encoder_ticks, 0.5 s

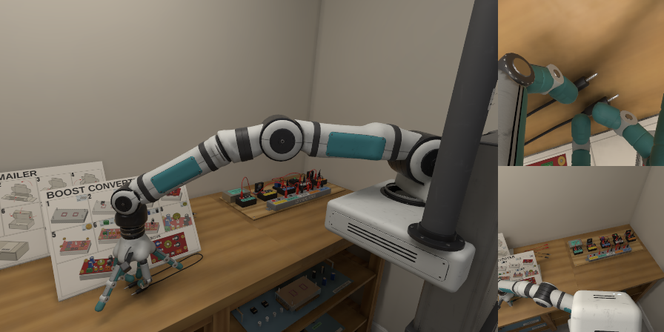R joints -54 78 42 1 61 44, 480 588 35, -2 0 -100, 99 17 -2, 21, tips 0 -18 132, 111 -36 131, 11 15 133, -11 15 132, -112 -36 130. Torso joints 814. Base. Camera -198 746 570, 76 -59 -28, -61 -79 4
1433,2933,2528,2060,2738,2548,21,0,-18,132,111,-36,131,11,15,133,-11,15,132,-112,-36,130,814,0,0,2048

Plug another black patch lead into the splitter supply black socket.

1436,2963,2524,2057,2709,2460,24,0,-20,132,113,-37,128,12,16,133,-12,16,132,-113,-37,128,814,0,0,2048
